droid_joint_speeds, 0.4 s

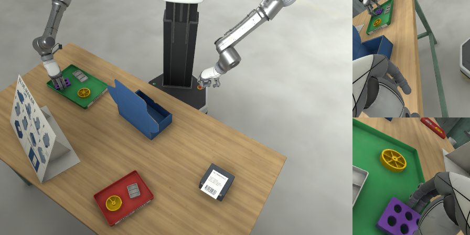R joints 8 71 -29 70 116 -41 -65, 485 -649 820, 1 0 -100, 84 54 0, 55, tips 13 14 134, 26 85 136, 7 86 135, -11 44 71. L joints 94 53 -123 112 114 -21 -46, 541 182 949, 2 18 -98, 10 98 18, 21, tips 15 -25 122, 17 -77 123, 7 -47 80, -11 -44 71. Torso joints 853. Base. Camera 1565 36 2052, -59 -1 -81, -7 100 4

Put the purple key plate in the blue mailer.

[0.00, 0.00, 0.00, 0.00, 0.00, 0.00, 0.00, 0.63, 0.002, 0.024, -0.003, 0.000, -0.005, 0.000, 0.000, -0.011, -0.002, 0.000, 0.000, -0.005, 0.00, 0.00, 0.00, 0.00, 0.00, 0.00, 0.00, 0.80, 0.000, 0.000, 0.000, 0.000, 0.000, 0.000, 0.000, 0.000, 0.000, 0.000, 0.000, 0.000, 0.000, 0.000, 0.000, 0.000]
